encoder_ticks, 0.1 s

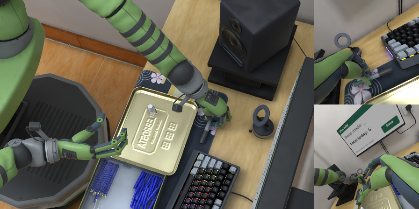R joints 44 47 55 143 -9 -53 15, 559 -29 221, 35 87 -34, 94 -32 15, 71, tips 15 -2 145, 23 84 144, 6 84 144. L joints -17 57 -20 84 -33 10 39, 773 149 18, -6 -4 -100, -100 -4 6, 9, tips 14 -30 146, 23 -53 144, 6 -55 144. Torso joints 413. Camera 939 -325 1309, -24 33 -91, 92 38 -11
2551,2579,2671,3673,1942,1447,2220,71,15,-2,145,23,84,144,6,84,144,1853,2698,1823,3009,1670,2165,2489,9,14,-30,146,23,-53,144,6,-55,144,413

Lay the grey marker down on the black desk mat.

2551,2579,2671,3673,1942,1447,2220,71,15,-2,145,23,84,144,6,84,143,1853,2699,1824,3008,1670,2165,2489,0,15,-39,146,22,-47,142,6,-51,143,413
